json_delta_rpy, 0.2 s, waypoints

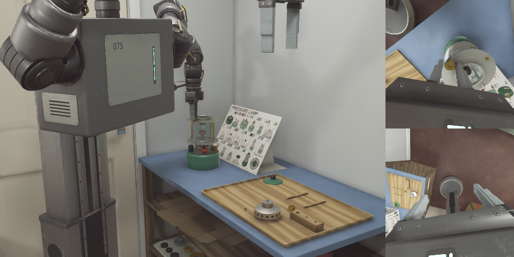R 555 -103 606, 0 0 -100, 0 -100 0, 110. L -152 739 248, 0 0 -100, -30 95 0, 32. Base. Camera 832 -853 639, -51 83 -23, 85 52 -2

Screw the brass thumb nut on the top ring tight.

{"right": {"position": {"x": 0.0, "y": 0.1, "z": 0.0}}, "left": {"position": {"x": 0.2, "y": 0.3, "z": 0.1}, "rotation": {"roll": 0.1, "pitch": 0.0, "yaw": 29.0}}}
